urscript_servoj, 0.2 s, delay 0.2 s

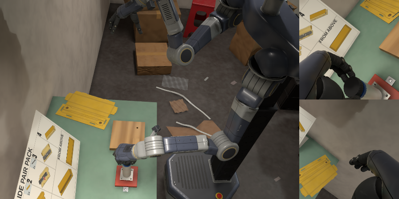R joints -34 75 27 91 -41 -115 -17, 542 -116 519, 0 0 -100, 100 0 0, 96, tips 15 -12 123, 21 106 124, 4 106 125, -13 107 122, -28 104 102. L joints 44 26 -33 80 36 -73 -38, 540 287 159, 0 0 -100, -90 44 0, 31, tips 15 -23 124, 24 -69 125, 6 -69 125, -10 -42 56, -22 -41 51. Torso joints 739. Base. Camera 546 842 1173, -9 -66 -75, -100 6 7
servoj([-0.5932, 1.3034, 0.4759, 1.5923, -0.7141, -2.0122, -0.2923]) # right
rq_move(0) # right
set_thumb([0.015, -0.012, 0.123]) # right
set_index([0.021, 0.106, 0.124]) # right
set_middle([0.004, 0.106, 0.125]) # right
set_ring([-0.013, 0.107, 0.122]) # right
set_little([-0.028, 0.104, 0.102]) # right
servoj([0.7651, 0.4596, -0.5694, 1.4020, 0.6322, -1.2692, -0.6600]) # left
rq_move(172) # left
set_thumb([0.015, -0.023, 0.124]) # left
set_index([0.024, -0.069, 0.125]) # left
set_middle([0.006, -0.069, 0.125]) # left
set_ring([-0.010, -0.042, 0.056]) # left
set_little([-0.022, -0.041, 0.051]) # left
set_torso([0.739])
set_base([0.000, 0.000, 0.0000])

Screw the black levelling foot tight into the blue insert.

servoj([-0.5927, 1.3037, 0.4757, 1.5929, -0.7145, -2.0133, -0.2933]) # right
servoj([0.6847, 0.7877, -0.6150, 0.9273, 1.0643, -1.5766, -1.5091]) # left
rq_move(213) # left
set_thumb([0.016, -0.042, 0.119]) # left
set_index([0.023, -0.060, 0.123]) # left
set_middle([0.006, -0.061, 0.123]) # left
set_little([-0.022, -0.041, 0.052]) # left
set_base([0.000, 0.000, 0.0001])
